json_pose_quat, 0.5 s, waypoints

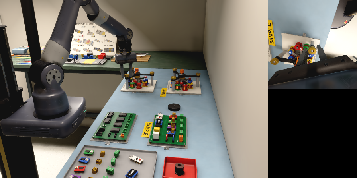R 333 370 94, 1 0 -100, -91 -41 -1, 35. Base. Camera 570 -952 540, -14 92 -37, 99 14 -3
{"arm": {"position": [0.333, 0.370, 0.094], "rotation": [0.002, -0.841, 0.541, -0.003], "gripper": 0.035}, "base": [0.000, 0.000, 0.000]}

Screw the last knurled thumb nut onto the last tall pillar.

{"arm": {"rotation": [-0.002, -1.000, -0.016, -0.003], "gripper": 0.033}}
